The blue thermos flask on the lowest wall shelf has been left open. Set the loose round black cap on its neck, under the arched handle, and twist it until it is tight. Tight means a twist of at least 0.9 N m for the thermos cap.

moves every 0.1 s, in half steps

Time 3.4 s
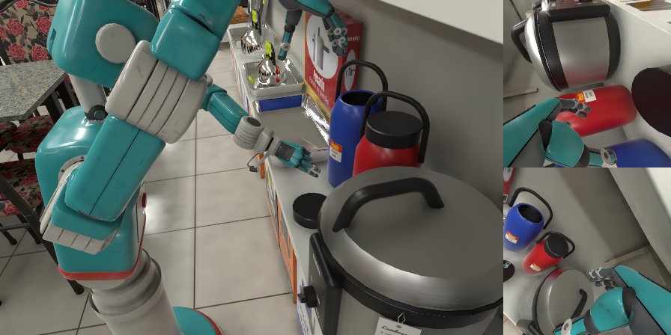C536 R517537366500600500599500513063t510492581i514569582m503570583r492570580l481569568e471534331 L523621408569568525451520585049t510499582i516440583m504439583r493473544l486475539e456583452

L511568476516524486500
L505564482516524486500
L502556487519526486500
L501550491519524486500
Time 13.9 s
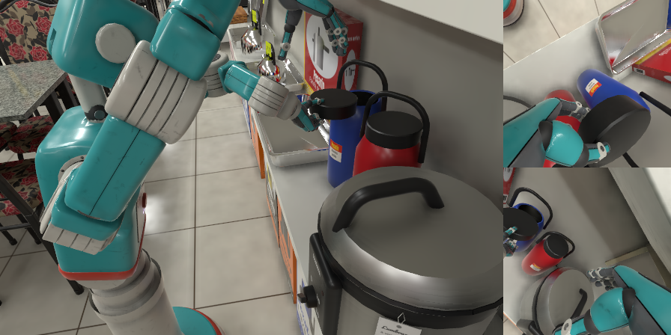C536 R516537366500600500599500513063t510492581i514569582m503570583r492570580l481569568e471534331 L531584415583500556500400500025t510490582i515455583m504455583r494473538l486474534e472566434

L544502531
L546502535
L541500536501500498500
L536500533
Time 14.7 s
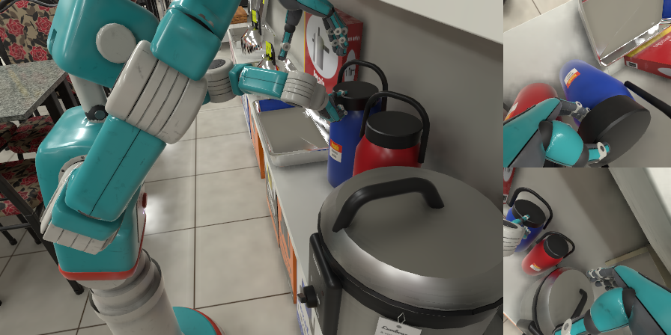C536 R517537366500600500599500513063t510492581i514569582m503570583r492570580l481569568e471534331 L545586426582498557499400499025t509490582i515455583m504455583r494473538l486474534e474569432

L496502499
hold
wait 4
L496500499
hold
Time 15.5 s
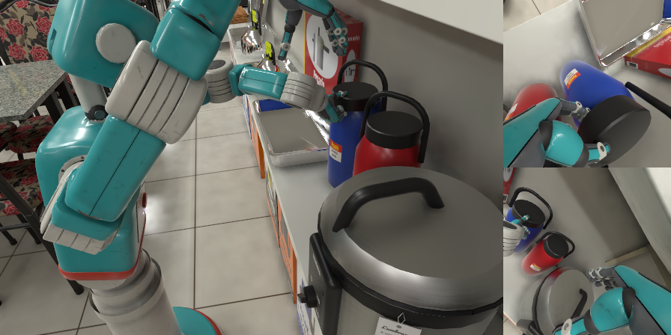C536 R517537366500600500599500513063t510492581i514569582m503570583r492570580l481569568e471534331 L545587426582498557499400499025t509490582i515455583m504455583r494473538l486474534e474569432

hold
Lt500487498i500506498m500505498
Lt500496500i500502500m500502500
Lt500501500i500499500m500499500
Lt500503500i500497500m500497500
Lt500505500i500495500m500495500
Lt500506500i500490500m500490500r500501502l500501502
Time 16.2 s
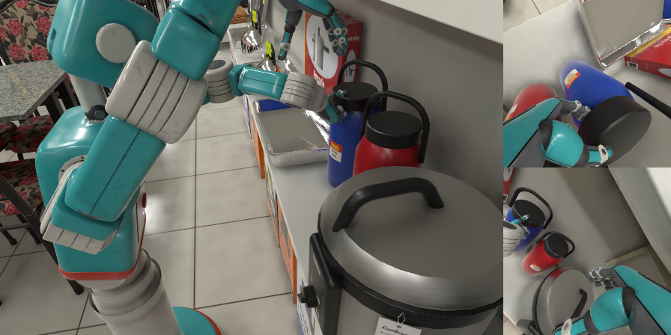C536 R517537366500600500599500513063t510492581i514569582m503570583r492570580l481569568e471534331 L545587426582498557499400499034t509495583i516451583m504451583r494473538l486474534e474569432

Lt500502500m500492500r500501504
Lt500498500l500499503
Ll500500503
L497500498i500495500r500500501
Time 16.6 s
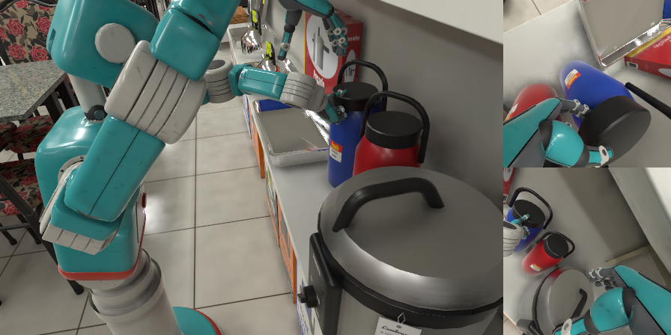C536 R516537366500600500599500513063t510492581i514569582m503570583r492570580l481569568e471534331 L545587426582498557499400499039t510495583i515447583m504444583r494474542l486474538e474569432

L495500497r500500501l500501502
L490498493i500496499r500500501l500500501
L484498492i500497499r500500501
L479496489i500501500
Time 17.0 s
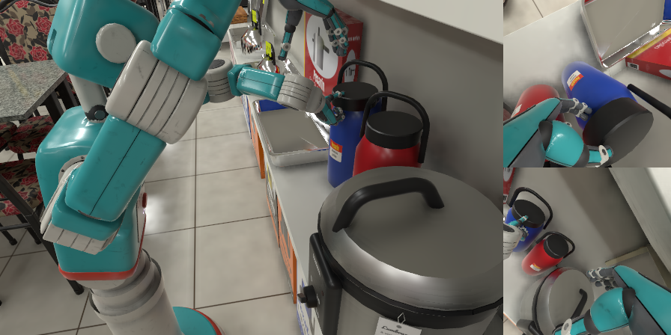C536 R517537366500600500599500513063t510492581i514569582m503570583r492570580l481569568e471534331 L543587425582498557499400499041t510494583i516442582m504444583r494474543l486474539e473569433

L477494485499498502500
L478492483493494507500
L479490484490490512500i500501500
L485492490493492510500
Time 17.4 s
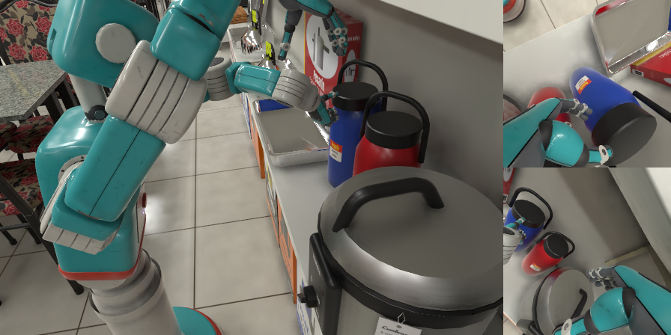C536 R517537366500600500599500513063t510492581i514569582m503570583r492570580l481569568e471534331 L539585422579506561505400504040t510494583i515444583m504444583r494474543l486474539e473568432

hold
L496500499499500502500
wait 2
L498498499
hold
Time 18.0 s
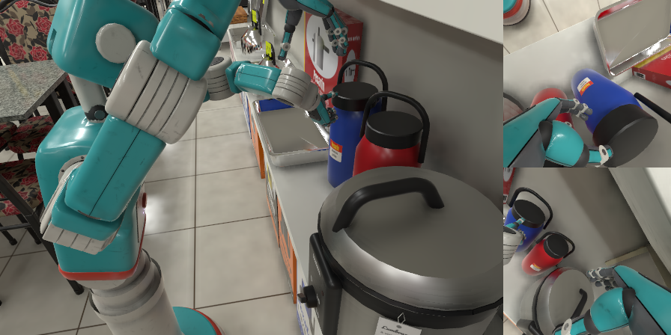C536 R517537366500600500599500513063t510492581i514569582m503570583r492570580l481569568e471534331 L538585422579508561506400505040t510494583i515444583m504444583r494474543l486474539e474567432

hold
L501488506499500502500
L508478513497502505500
L517482518
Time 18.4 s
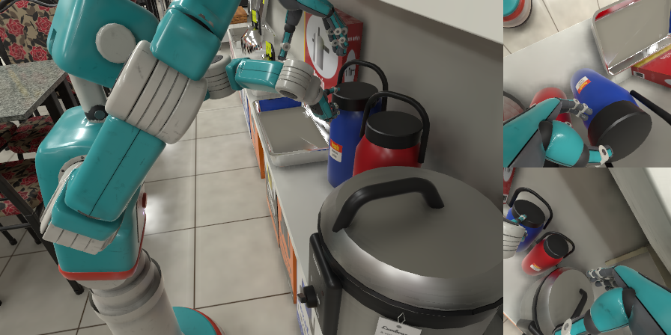C536 R517537366500600500599500513063t510492581i514569582m503570583r492570580l481569568e471534331 L540583424579510560508401506040t510494583i515444583m504444583r494474543l486474539e474566431

L523492520499500502500
L521498516
L516500513
L507500507
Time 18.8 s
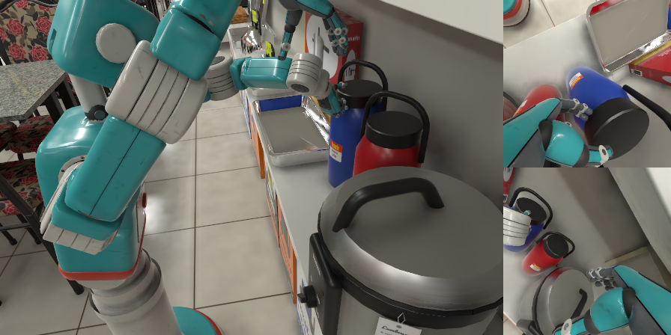C536 R517537366500600500599500513063t510492581i514569582m503570583r492570580l481569568e471534331 L545583427579511560509401506040t510494583i515444583m504444583r494474543l486474539e475566429

L501500503
L497504501
L499506502
L499504502
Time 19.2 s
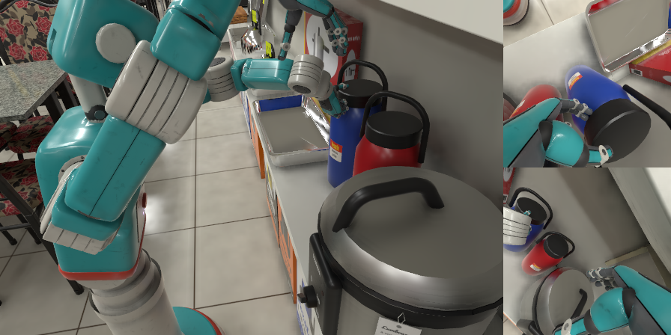C536 R517537366500600500599500513063t510492581i514569582m503570583r492570580l481569568e471534331 L545584428579511560509401506040t510494583i515444583m504444583r494474543l486474539e475567429

L499502502
L499498502
L498494499
L497492498
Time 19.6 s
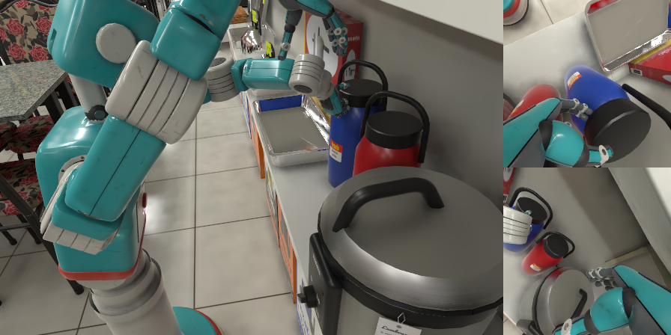C536 R517537366500600500599500513063t510492581i514569582m503570583r492570580l481569568e471534331 L546583428579511560509401506040t510494583i515444583m504444583r494474543l486474539e475567428

L496492499
L496492499
L494494498
L487498494
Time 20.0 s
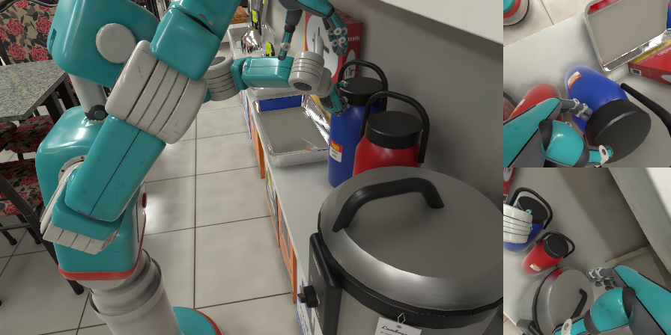C536 R517537366500600500599500513063t510492581i514569582m503570583r492570580l481569568e471534331 L545582427579511560509401506040t510494583i515444583m504444583r494474543l486474539e475566428

L482500491
L483500489
L488500492
L493500496
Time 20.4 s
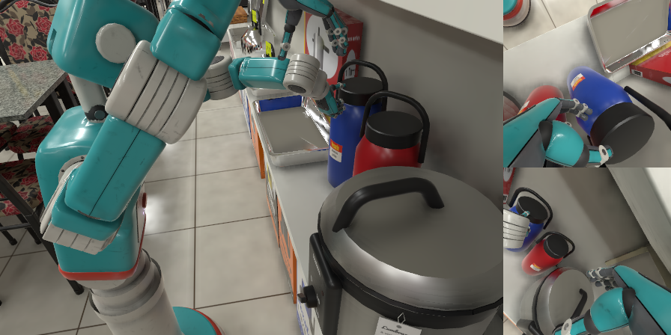C536 R517537366500600500599500513063t510492581i514569582m503570583r492570580l481569568e471534331 L543583426579511560509401506040t510494583i515444583m504444583r494474543l486474539e474566430

hold
hold
hold
L496490499487494491500t500513499i500488500m500487500
L494480501474488481500t500514499i500489500m500486500e494492506
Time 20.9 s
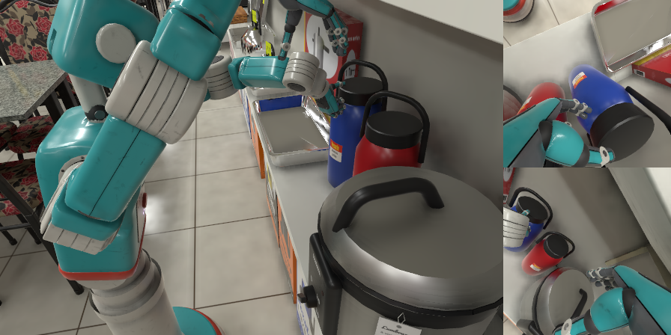C536 R517537366500600500599500513063t510492581i514569582m503570583r492570580l481569568e471534331 L543581426578511562504401513054t509501583i516437584m504437583r494474543l486474539e474566430

L496476502471486479500i500490499
L497478501471486479500i500496499
L498478503469486478500
L498480503469486478500
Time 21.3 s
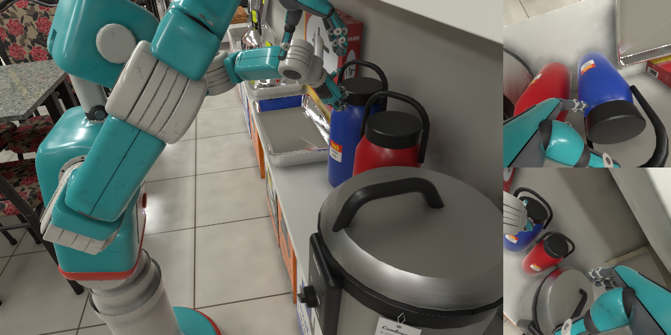C536 R517537366500600500599500513063t510492581i514569582m503570583r492570580l481569568e471534331 L543577427573513567486407534063t510508581i516430582m504430583r494474543l486474539e473565433

L498480503470486480500
L498480503470488480500
L499482502471488479500
L499484502471486479500
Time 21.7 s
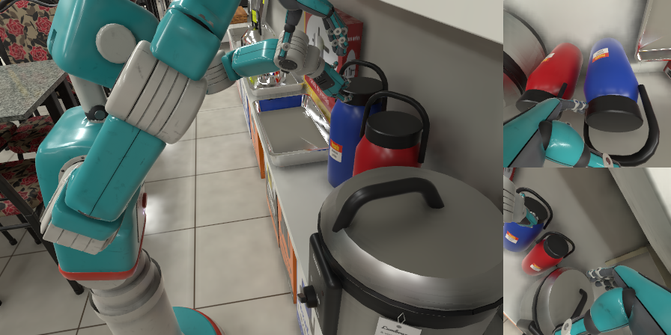C536 R517537366500600500599500513063t510492581i514569582m503570583r492570580l481569568e471534331 L543573428568518571468420551063t510508581i516430582m504430583r494474543l486474539e471565435

L499484502471486479500
L501484503469486478500
L502488504469486478500
L506494506471486479500
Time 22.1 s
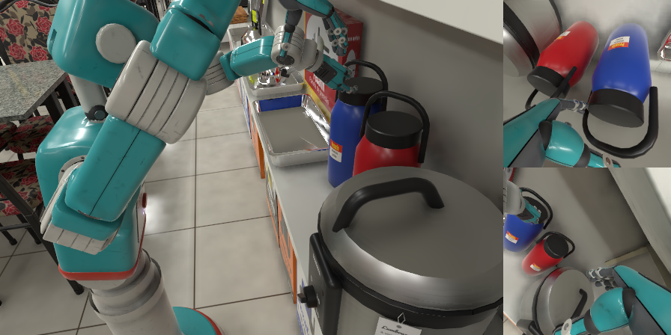C536 R517537366500600500599500513063t510492581i514569582m503570583r492570580l481569568e471534331 L544571429564524573451439563063t510508581i516430582m504430583r494474543l486474539e470566437

L512500508471486479500
L513502509470486480500
L515506510470486480500
L518508512471486479500
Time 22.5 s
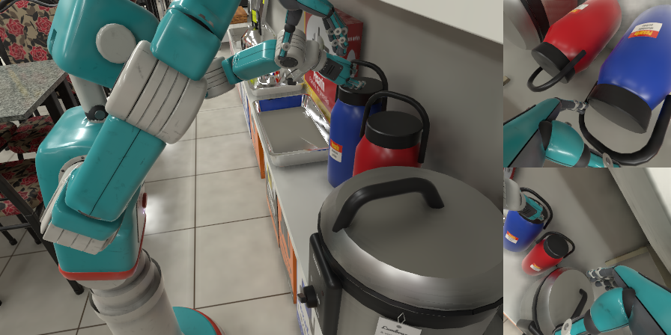C536 R517537366500600500599500513063t510492581i514569582m503570583r492570580l481569568e471534331 L548572431560531574436463567063t510508581i516430582m504430583r494474543l486474539e471569437

L518510512471486479500
L520510510471488479500
L521510509471488479500
L521510509469486478500
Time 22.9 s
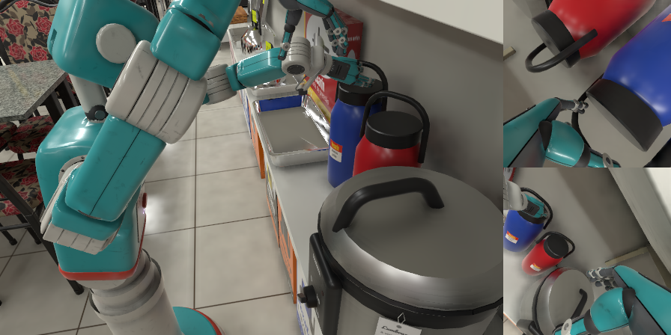C536 R517537366500600500599500513063t510492581i514569582m503570583r492570580l481569568e471534331 L553575434558538572426488566063t510508581i516430582m504430583r494474543l486474539e471573437

L519510508469486478500
L517510506473484480500
L510506499484476487500
L501504491495468497500
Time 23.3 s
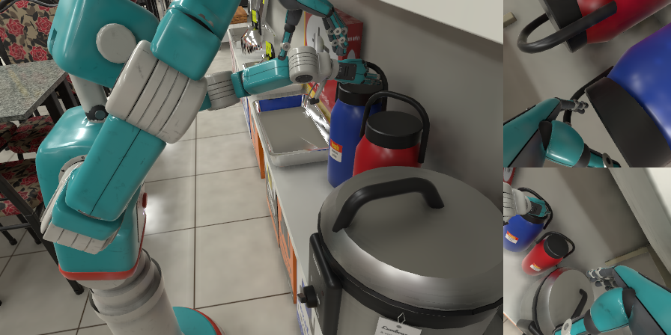C536 R517537366500600500599500513063t510492581i514569582m503570583r492570580l481569568e471534331 L556577435551543574416508554063t510508581i516430582m504430583r494474543l486474539e473576434

L499508490500464500500
L499512494501468498500
L495508497501494498500
L490504501500522500500
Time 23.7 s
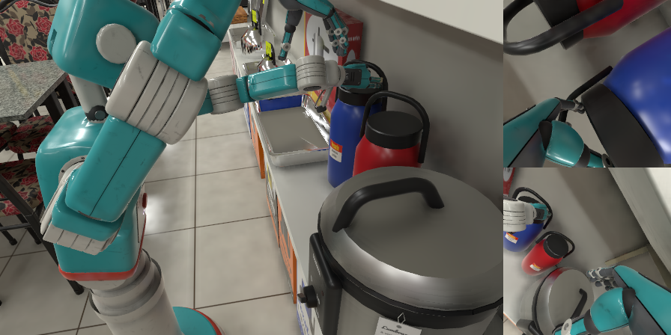C536 R517537366500600500599500513063t510492581i514569582m503570583r492570580l481569568e471534331 L556579434542542580410508543063t509508581i515430582m504430583r494474543l486474539e476576428

L488500504500536500500t502500500e480504542
L491500503500540500500
L492500505500540500500i501500500
L492500505500540500500
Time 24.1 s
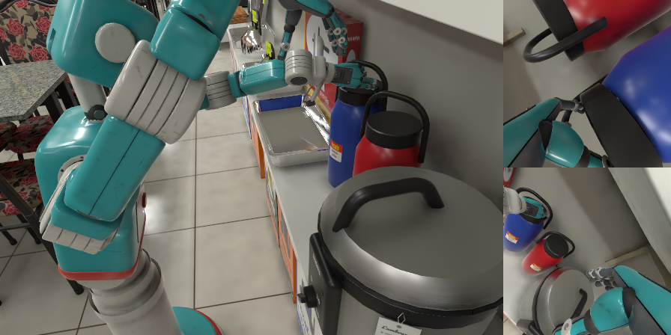C536 R516537366500600500599500513063t510492581i514569582m503570583r492570580l481569568e471533331 L556579435563542565426507567063t508508581i515430582m504430583r494474543l486474539e471577437

L492500505500540500500t503500500
L492500505500540500500
L492500505500538500500t504499501i502500500
L492500505500538500500
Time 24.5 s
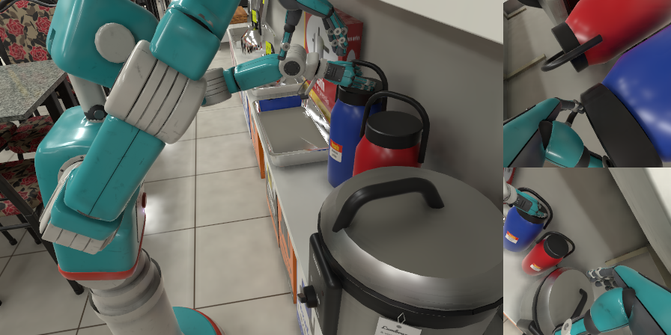C536 R516537366500600500599500513063t510492581i514569582m503570583r492570580l481569568e471534331 L555579435579542544448507585063t509508581i515430582m504430583r494474543l486474539e468576441

L494500506500540500500
L495500504500538500500
L496500499500524500500t504499500
L495502497500510500500i501500500
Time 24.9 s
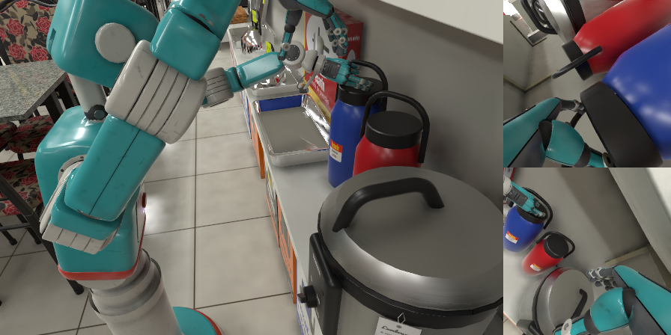C536 R517537366500600500599500513063t510492581i514569582m503570583r492570580l481569568e471534331 L555579436587542527467508594063t510508581i516431582m504430583r494474543l486474539e469576440

hold
hold
L496496495
L496490495500498500500t504498500
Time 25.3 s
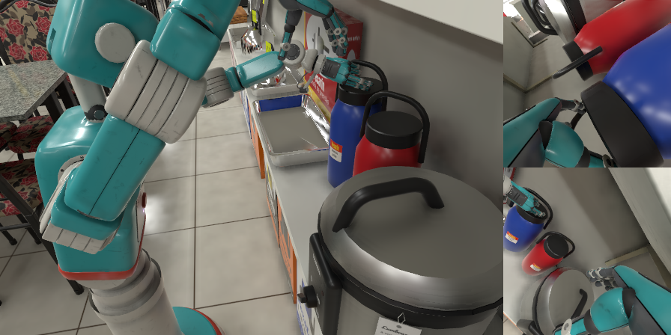C536 R517537366500600500599500513063t510492581i514569582m503570583r492570580l481569568e471534331 L555578436587542526467508594063t511508581i516431582m504430583r494474543l486474539e469576440

L497488493500484500500
L497490491500470500500t501499500i499499500
L495494490500462500500t499501501
L497498491500462500500t498502501
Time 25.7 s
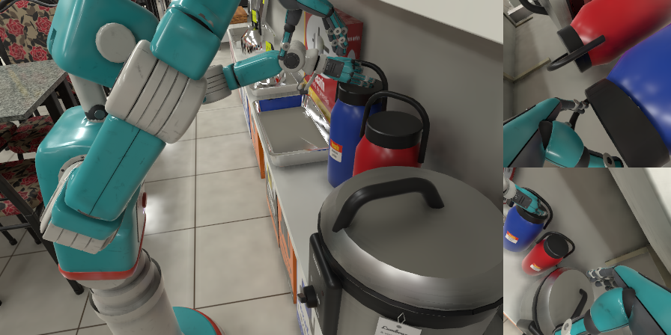C536 R516537366500600500599500513063t510492581i514569582m503570583r492570580l481569568e471533331 L555577436579542545448507585063t513507581i516431582m504430583r494474543l486474539e468575442

L499498490500462500500t497501500
L500500488500460500500
L501498491498460499500
L500498493498460499500
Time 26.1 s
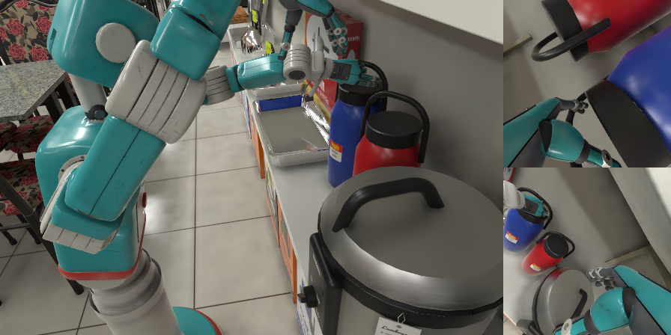C536 R517537366500600500599500513063t510492581i514569582m503570583r492570580l481569568e471533331 L556577435563543565426508566063t510508581i516430582m504430583r494474543l486474539e470574439

L502498494500460500500
L502498494500460500500
L501502496500462500500
L501506496500464500500
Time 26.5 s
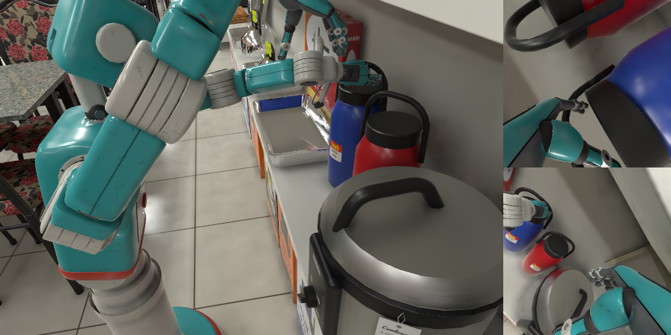C536 R517537366500600500599500513063t510492581i514569582m503570583r492570580l481569568e471533331 L556577434541543580410508542063t510508581i516430582m504430583r494474543l486474539e475573430

L498510496500476500500
L495510497501494498500
L493506500501516498500
L492502502500532500500t502501500
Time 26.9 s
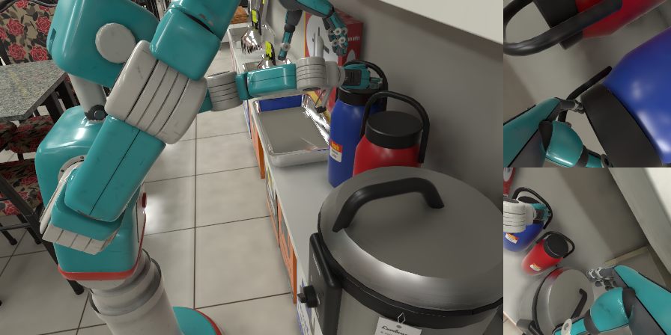C536 R516537366500600500599500513063t510492581i514569582m503570583r492570580l481569568e471533331 L556579434542542580410508543063t508508581i515430582m504430583r494474543l486474539e476574429

L491500503500538500500
L491500503500540500500t503500500i501500500
L491500503500540500500
L491500506500540500500t503499501i502500500
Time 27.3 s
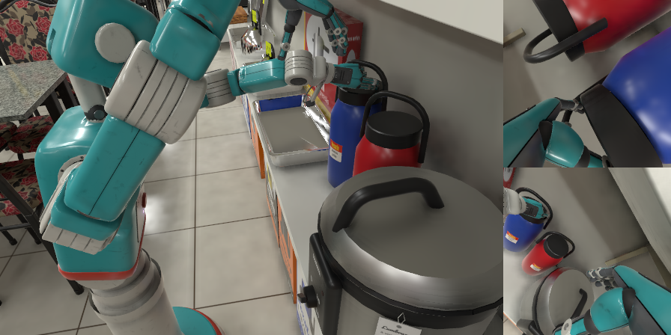C536 R516537366500600500599500513063t510492581i514569582m503570583r492570580l481569568e471534331 L555579434563542565426508567063t508508581i515430582m504430583r494474543l486474539e471575437

L492502505500540500500t504499501
L494502506500540500500
L494500506500540500500
L494500506500538500500t505499501
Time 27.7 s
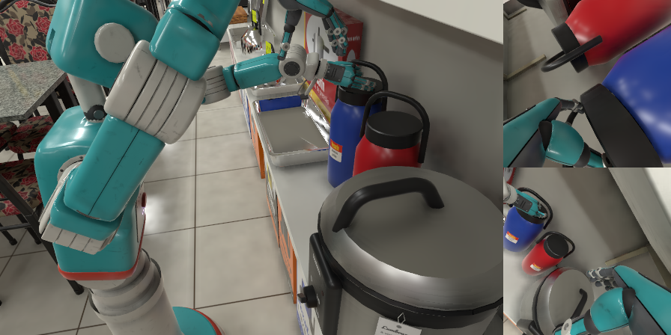C536 R516537366500600500599500513063t510492581i514569582m503570583r492570580l481569568e471534331 L555579435579542544448507585063t509508581i515430582m504430583r494474543l486474539e468575442

L494500506500538500500
L494500506500538500500t505499501i503501501
L494494501500526500500
L495490497500508500500
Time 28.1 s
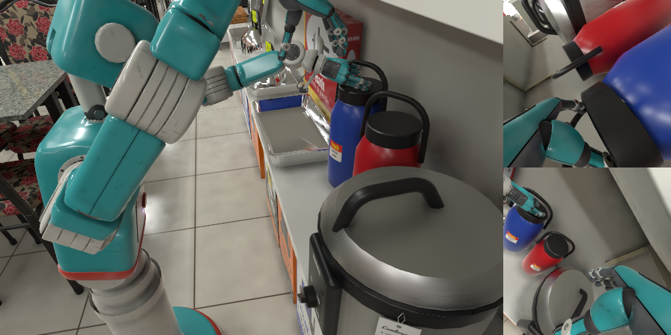C536 R517537366500600500599500513063t510492581i514569582m503570583r492570580l481569568e471534331 L555578436586543527467507594063t511508581i517431582m504430583r494474543l486474539e469575440

L496488495500486500500
L498492492500470500500i499499500
L498494489500462500500t499500500
L498496489500462500500t497500500
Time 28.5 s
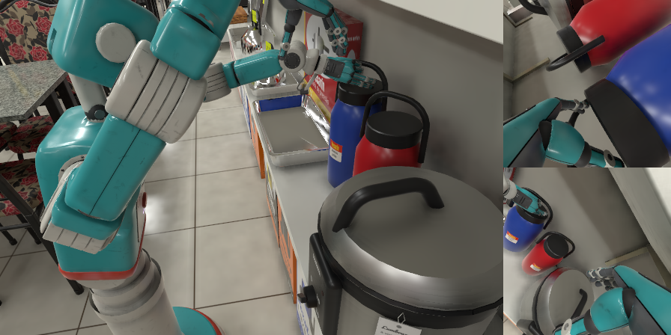C536 R516537366500600500599500513063t510492581i514569582m503570583r492570580l481569568e471533331 L555577435578543545448507585063t513508581i517431582m504430583r494474543l486474539e468573442

L498498489498462499500i499499500
L499498490499460497500
L500498493501460498500
L501498496500460500500
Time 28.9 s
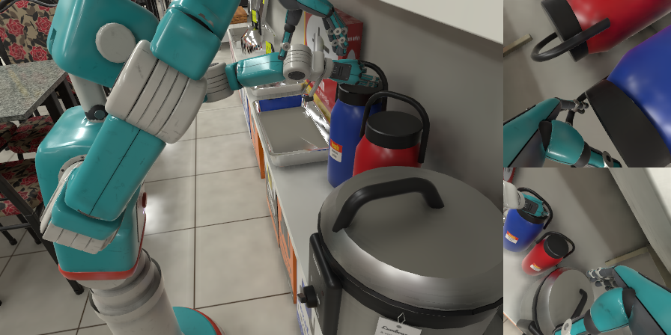C536 R517537366500600500599500513063t510492581i514569582m503570583r492570580l481569568e471533331 L556577435563542566426507566063t510508581i516431582m504430583r494474543l486474539e470572439

L502498494498460499500
L502500494498460499500
L502504494500460500500
L499506494500464500500
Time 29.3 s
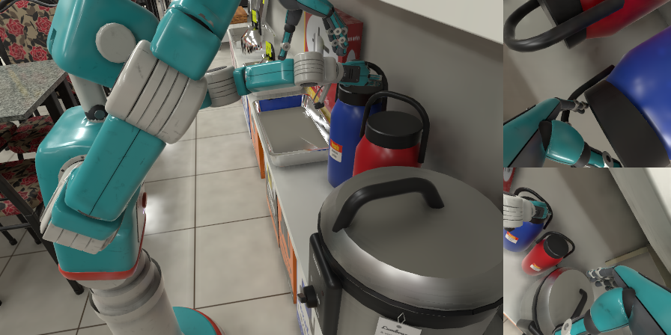C536 R517537366500600500599500513063t510492581i514569582m503570583r492570580l481569568e471533331 L556578434541543581410508542063t510507581i516431582m504430583r494474543l486474539e475572431

L498508496500478500500
L496508499502494501500
L493506500500514500500e495500516
L492502502500532500500
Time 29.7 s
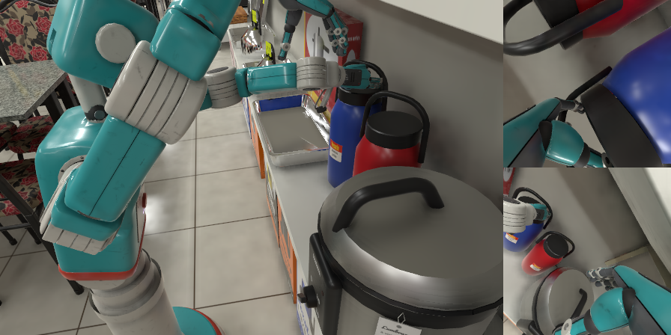C536 R516537366500600500599500513063t510492581i514569582m503570583r492570580l481569568e471534331 L556579434542542580410508543063t508508581i515431582m504430583r494474543l486474539e476572429

L490502505500538500500
L490502505500540500500i501499500
L491500503500540500500t503500500
L492500505500540500500i502500500
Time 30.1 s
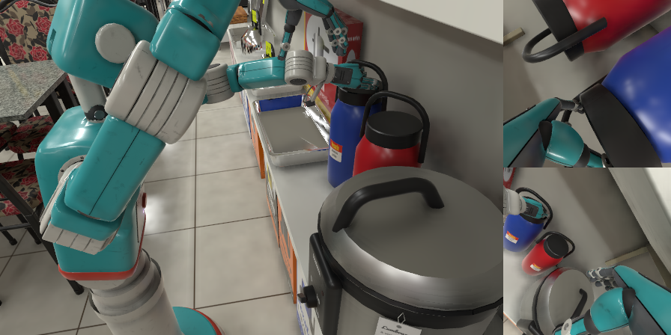C536 R516537366500600500599500513063t510492581i514569582m503570583r492570580l481569568e471534331 L555579434563542565426507567063t508508581i514430582m504430583r494474543l486474539e471573438

L492502505500540500500t504500500
L492502505500540500500
L492502505500540500500i503500500
L494500506500540500500t505500501
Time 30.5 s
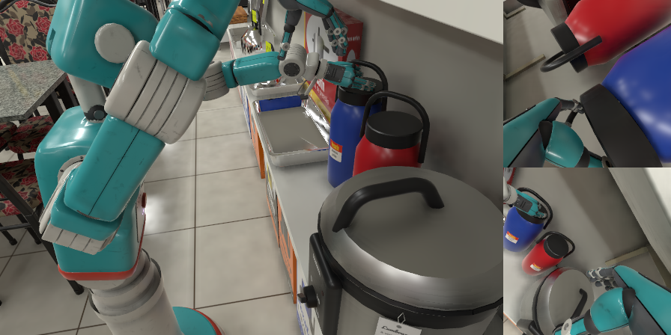C536 R516537366500600500599500513063t510492581i514569582m503570583r492570580l481569568e471534331 L555579435579543545448507585063t508508581i514430582m504430583r494474543l486474539e467572442

L496500507500540500500
L495500504498538499500t505500501i503501501
L494500501499526497500
L494502498t505499501i503502501
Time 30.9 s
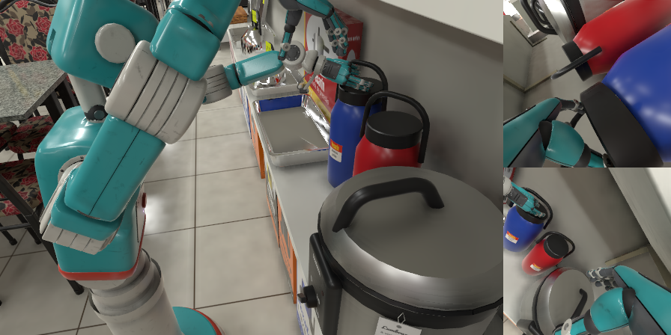C536 R517537366500600500599500513063t510492581i514569582m503570583r492570580l481569568e471534331 L555579436587542526468508594063t509509581i516430582m504430583r494474543l486474539e468574441

hold
hold
L497494498t506498501
L497490498500498500500
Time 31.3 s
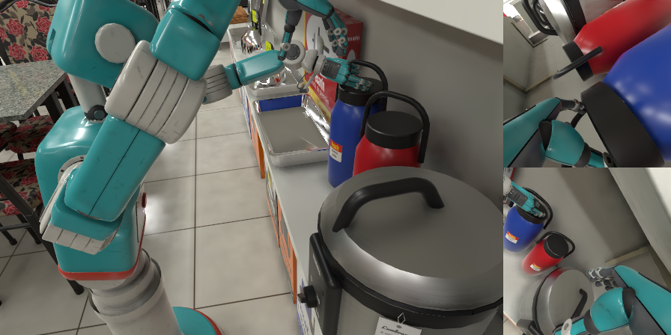C536 R517537366500600500599500513063t510492581i514569582m503570583r492570580l481569568e471534331 L555578436587542526468508594063t512508581i517431582m504430583r494474543l486474539e469574441

L496490495500484500500
L495492492500468500500i499500500
L497494491500462500500t501499500i498499500
L498496489500462500500t499499500
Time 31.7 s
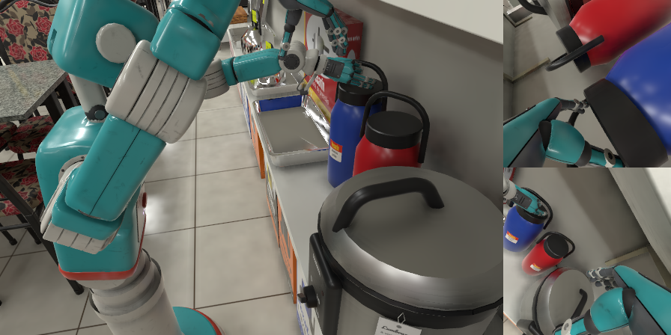C536 R516537366500600500599500513063t510492581i514569582m503570583r492570580l481569568e471534331 L555577436578542545447507585063t514507582i517431582m504430583r494474543l486474539e467571442

L499498487498462499500t497501500
L499498490498462499500t496501500i499500500
L500498493498460499500
L500498493500460500500
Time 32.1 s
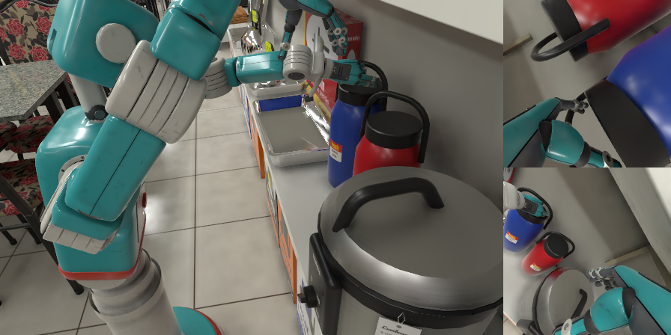C536 R517537366500600500599500513063t510492581i514569582m503570583r492570580l481569568e471534331 L556577435563543565426508566063t510508581i516430582m504430583r494474543l486474539e469570439

L500498493501460498500
L502498494501460498500
L502502494500460500500
L501506496500464500500
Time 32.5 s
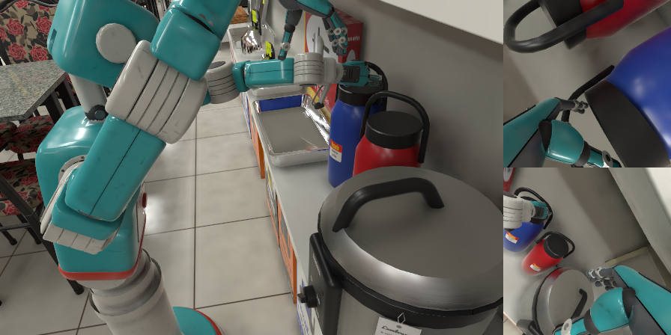C536 R517537366500600500599500513063t510492581i514569582m503570583r492570580l481569568e471534331 L556578434541542581410508542063t510507581i516430582m504430583r494474543l486474539e474569431

L498510496500478500500
L497510498500494500500
L493506500500514500500e492500516
L491502503500532500500t502501500
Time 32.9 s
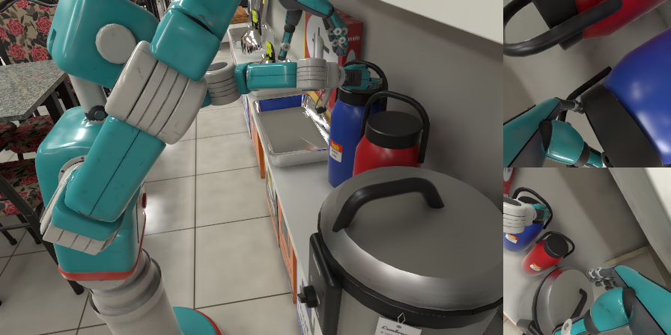C536 R516537366500600500599500513063t510492581i514569582m503570583r492570580l481569568e471534331 L556579434542542580410508543063t508507581i514430582m504430583r494474543l486474539e475569429

L490502505500538500500
L491502503500540500500i502500500
L491500503500540500500t504500500
L492500505500540500500
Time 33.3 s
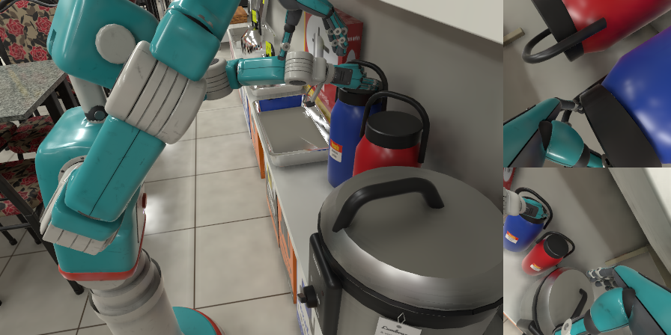C536 R516537366500600500599500513063t510492581i514569582m503570583r492570580l481569568e471534331 L555579434563542565426507567063t508508581i514430582m504430583r494474543l486474539e470570438

L492502505500542500500
L492502505500542500500t505499501
L494502506500540500500i503501500
L494500506500538500500t506499501
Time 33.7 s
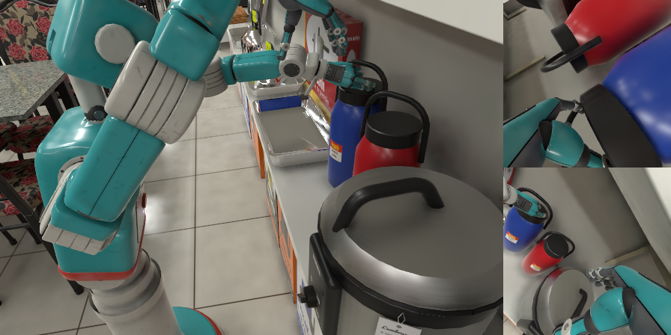C536 R516537366500600500599500513063t510492581i514569582m503570583r492570580l481569568e471534331 L555579435579543544448507585063t508509581i514431582m504430583r494474543l486474539e467570442

L494500506500538500500i504501500
L494500506498538499500t506498501
L493496503498526499500
L496490499500508500500
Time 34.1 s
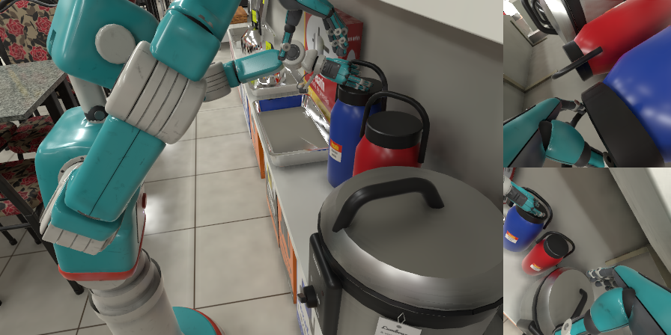C536 R517537366500600500599500513063t510492581i514569582m503570583r492570580l481569568e471534331 L555578436586543527467508594063t511508581i517432583m504430583r494474543l486474539e468573441

L498490496500486500500
L498492492501470498500i500498500
L497494491501462498500t501499500i498497499
L496496488498462499500t499499500
